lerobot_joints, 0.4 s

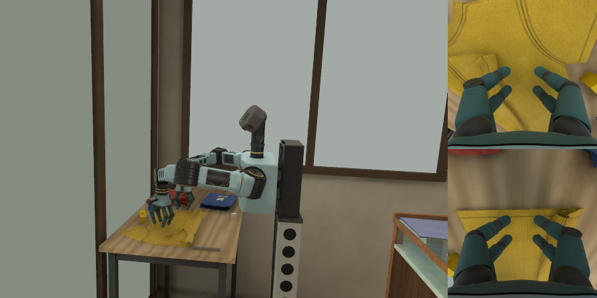R joints 86 53 -90 116 86 -88 -115, 425 -180 842, 0 1 -100, -100 4 0, 35, tips 19 -26 131, 19 26 131, -19 26 131, -19 -26 131. L joints 105 28 -111 96 -78 75 32, 476 89 853, 0 0 -100, 85 -53 0, 36, tips 19 26 131, 19 -26 131, -19 -26 131, -19 26 131. Torso joints 601. Base. Camera 106 1585 1450, 6 -99 -16, -100 -7 4
{"right_j1.pos": 85.7, "right_j2.pos": 53.0, "right_j3.pos": -90.0, "right_j4.pos": 115.6, "right_j5.pos": 86.0, "right_j6.pos": -87.6, "right_j7.pos": -115.0, "right_grip.pos": 32, "right_thumb_x.pos": 18.7, "right_thumb_y.pos": -25.7, "right_thumb_z.pos": 131.1, "right_index_x.pos": 18.6, "right_index_y.pos": 25.7, "right_index_z.pos": 130.9, "right_middle_x.pos": -18.6, "right_middle_y.pos": 25.9, "right_middle_z.pos": 130.9, "right_ring_x.pos": -18.6, "right_ring_y.pos": -26.1, "right_ring_z.pos": 131.1, "left_j1.pos": 105.4, "left_j2.pos": 28.1, "left_j3.pos": -111.4, "left_j4.pos": 96.1, "left_j5.pos": -78.0, "left_j6.pos": 75.0, "left_j7.pos": 31.8, "left_grip.pos": 33, "left_thumb_x.pos": 18.6, "left_thumb_y.pos": 26.3, "left_thumb_z.pos": 131.0, "left_index_x.pos": 18.6, "left_index_y.pos": -26.3, "left_index_z.pos": 131.3, "left_middle_x.pos": -18.6, "left_middle_y.pos": -26.3, "left_middle_z.pos": 131.3, "left_ring_x.pos": -18.6, "left_ring_y.pos": 26.3, "left_ring_z.pos": 131.0, "t1.pos": 601.5, "forward.pos": 0.0, "left.pos": 0.0, "turn_left.pos": 0.0}

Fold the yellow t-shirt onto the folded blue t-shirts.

{"right_j1.pos": 85.7, "right_j2.pos": 48.8, "right_j3.pos": -89.5, "right_j4.pos": 106.8, "right_j5.pos": 86.4, "right_j6.pos": -87.8, "right_j7.pos": -119.6, "right_grip.pos": 20, "right_thumb_x.pos": 18.7, "right_thumb_y.pos": -20.6, "right_thumb_z.pos": 131.1, "right_index_x.pos": 18.6, "right_index_y.pos": 21.6, "right_index_z.pos": 130.9, "right_middle_x.pos": -18.6, "right_middle_y.pos": 21.8, "right_middle_z.pos": 131.0, "right_ring_x.pos": -18.6, "right_ring_y.pos": -21.1, "right_ring_z.pos": 131.1, "left_j1.pos": 103.0, "left_j2.pos": 24.1, "left_j3.pos": -110.5, "left_j4.pos": 84.7, "left_j5.pos": -76.8, "left_j6.pos": 76.4, "left_j7.pos": 24.7, "left_grip.pos": 27, "left_thumb_x.pos": 18.6, "left_thumb_y.pos": 24.3, "left_thumb_z.pos": 131.0, "left_index_x.pos": 18.6, "left_index_y.pos": -23.6, "left_index_z.pos": 131.3, "left_middle_x.pos": -18.6, "left_middle_y.pos": -23.5, "left_middle_z.pos": 131.3, "left_ring_x.pos": -18.6, "left_ring_y.pos": 24.4, "left_ring_z.pos": 131.0, "t1.pos": 601.5, "forward.pos": -0.2, "left.pos": 0.1, "turn_left.pos": 0.0}
